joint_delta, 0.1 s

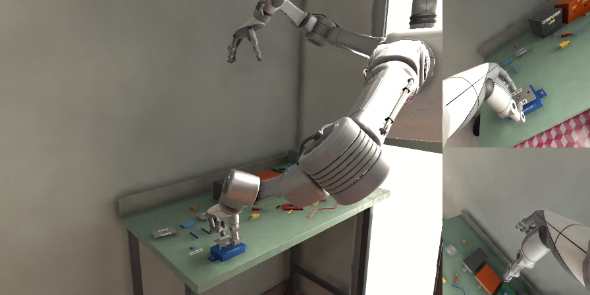R joints 102 39 -56 86 -109 99 -115, 619 11 563, 0 0 -100, 100 0 0, 104, tips 9 -10 133, 25 112 135, 7 113 135, -11 113 131. L joints -2 73 -41 119 29 -29 43, 452 384 44, -3 -12 -99, -95 31 -1, 19, tips 16 -25 122, 18 -73 123, 7 -48 70, -11 -46 62. Torso joints 852. Camera -36 1087 522, 57 -79 -23, -82 -58 -2

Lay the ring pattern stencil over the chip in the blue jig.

L500500499498501502499485t501496500i501504499m500500501r500500500
